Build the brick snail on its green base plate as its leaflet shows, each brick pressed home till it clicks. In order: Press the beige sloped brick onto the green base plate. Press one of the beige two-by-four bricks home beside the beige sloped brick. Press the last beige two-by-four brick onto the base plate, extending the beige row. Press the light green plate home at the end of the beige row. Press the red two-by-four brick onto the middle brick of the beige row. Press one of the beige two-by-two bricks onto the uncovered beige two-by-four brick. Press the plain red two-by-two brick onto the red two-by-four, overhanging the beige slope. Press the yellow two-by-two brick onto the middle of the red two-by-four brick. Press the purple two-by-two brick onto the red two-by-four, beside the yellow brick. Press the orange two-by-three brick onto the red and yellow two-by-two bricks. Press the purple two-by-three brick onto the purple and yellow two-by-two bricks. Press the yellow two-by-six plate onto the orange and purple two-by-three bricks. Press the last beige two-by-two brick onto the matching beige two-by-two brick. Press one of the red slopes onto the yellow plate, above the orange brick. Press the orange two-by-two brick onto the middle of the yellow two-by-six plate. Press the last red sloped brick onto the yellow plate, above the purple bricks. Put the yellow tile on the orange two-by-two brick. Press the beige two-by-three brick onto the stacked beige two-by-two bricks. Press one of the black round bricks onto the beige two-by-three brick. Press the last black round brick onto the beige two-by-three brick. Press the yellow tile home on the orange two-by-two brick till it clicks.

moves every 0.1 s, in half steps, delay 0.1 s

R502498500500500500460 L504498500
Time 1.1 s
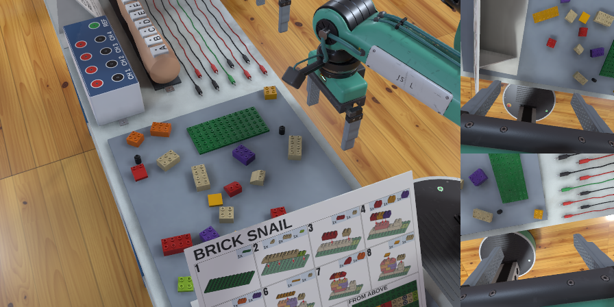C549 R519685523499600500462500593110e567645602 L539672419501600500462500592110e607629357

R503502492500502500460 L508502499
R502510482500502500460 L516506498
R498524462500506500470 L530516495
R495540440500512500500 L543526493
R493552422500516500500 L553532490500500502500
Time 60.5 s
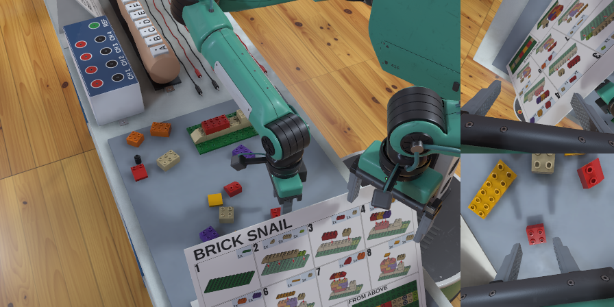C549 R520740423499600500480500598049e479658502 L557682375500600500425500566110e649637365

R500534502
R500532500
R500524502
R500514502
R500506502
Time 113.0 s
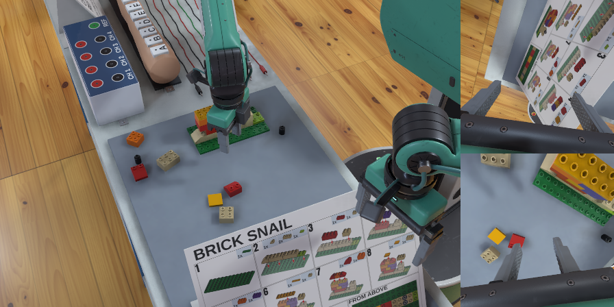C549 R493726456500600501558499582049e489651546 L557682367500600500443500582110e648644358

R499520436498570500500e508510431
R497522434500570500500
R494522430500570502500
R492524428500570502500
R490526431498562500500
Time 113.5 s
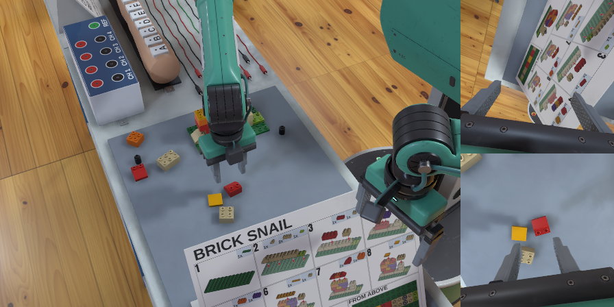C549 R491733434500600501598499522049e493654526 L557682367500600500443500582110e648643358

R491524437498550500500
R493516455500534502500
R495508472500520502500
R497504490
R500500500498502500500
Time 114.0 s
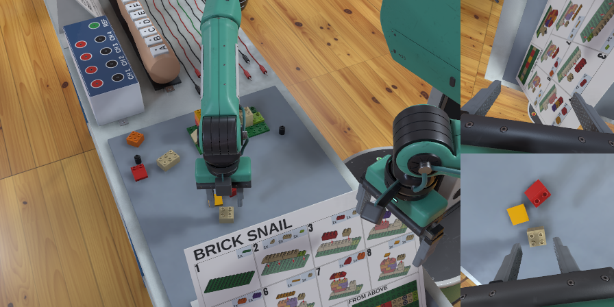C549 R490736425500600501600500499049e496659515 L557682367500600500443500582110e648643358

hold
hold
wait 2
R498498504
hold
hold
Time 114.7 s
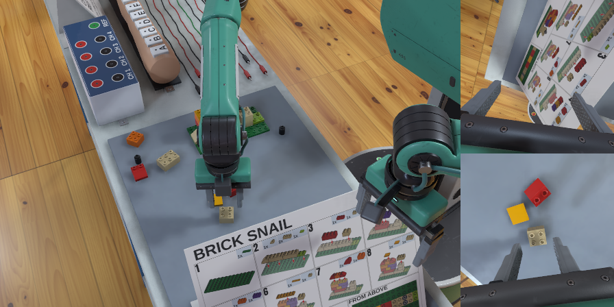C549 R490736425500600500600500499049e496659515 L557682367500600500443500582110e648643358

hold
R500504504
R500510504
R500520502
R502526502500502500500
R502530502
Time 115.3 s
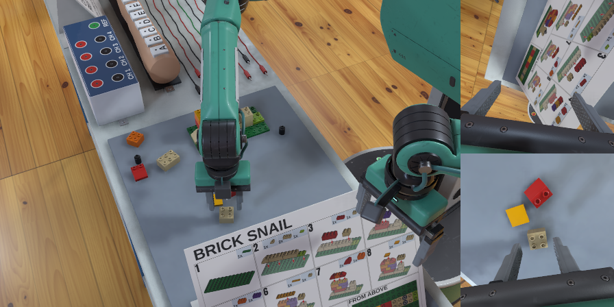C549 R490741425500600501600500498049e496661515 L557682367500600500443500582110e648643358

R502530504
R502522504
R500512502498500502460
R500504502498500502460
R500500504500500500460
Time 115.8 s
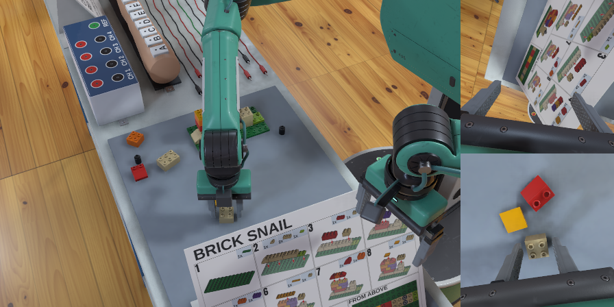C549 R490746425499600500600501498031e496664514 L557682367500600500443500582110e648643358

R500498502500500500490
R500496502500500500490
R500486502500500500490
R502470504500502500500
R503444510500510500500e499468510
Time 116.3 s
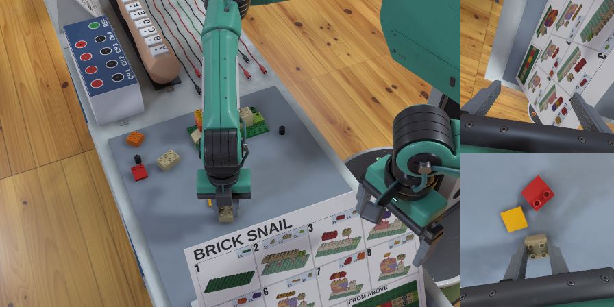C549 R490742425500600500600500496031e496662515 L557682367500600500443500582110e648643358

R509426523500518500500e495454525
R520438556500530500500e486452552
R532460587500538500500e479456579
R536476605500544498500e478466589
R538486608502548498500e484468586
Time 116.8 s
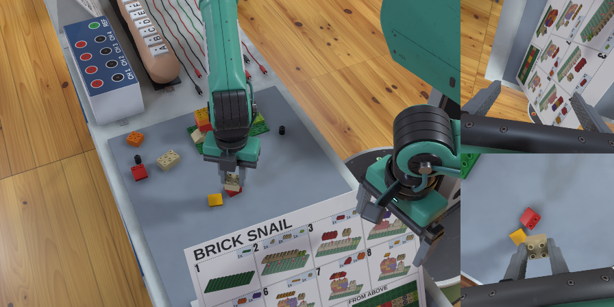C549 R496730442499600499595501468031e492649532 L557682367500600500443500582110e648644358

R540494606502550498500
R538496606502552498500
R534498609502554498500
R526500610502552500500
R517504613502548500500
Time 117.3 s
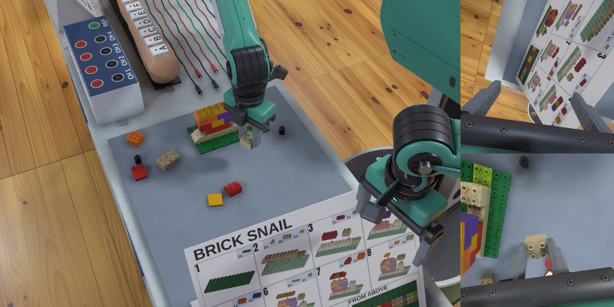C549 R505729471500600500568500427031e490643557 L557682367500600500443500582110e648644358

R506506610502546500500
R491510602502540500500e511506595
R480510589502532500500e514508585
R479510563502520500500e511510559
R484508536500510500500
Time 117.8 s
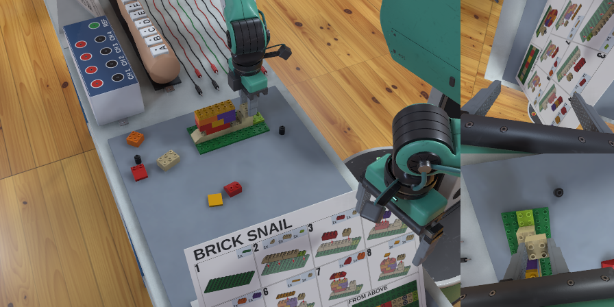C549 R503732496500600500540500409031e493645582 L557682368500600500443500582110e648644358

R490502515500504500500
hold
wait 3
R502500500
R504500500
hold
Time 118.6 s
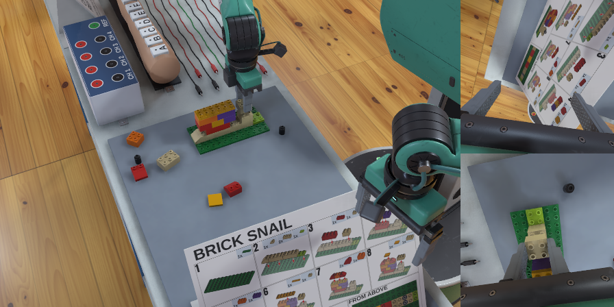C549 R502732497500600500539500408031e494646584 L557682367500600500443500582110e648644358

R502498500
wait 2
R502500502500502500500
R504502504
R504506504
R502508502
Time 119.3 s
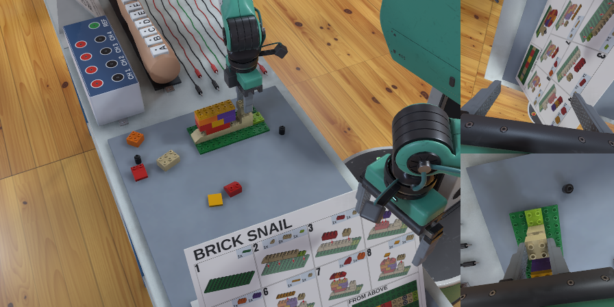C549 R502733497500600500539500408031e494646584 L557682367500600500443500582110e648644358

R502510500
R502508500
R502508502
R502514502
R502518502
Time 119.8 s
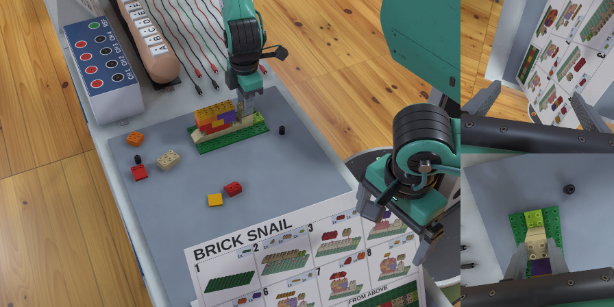C549 R502734497499600500538500408031e493647583 L557682367500600500443500582110e648644358

R502518502
R502514502
hold
hold
R502506502
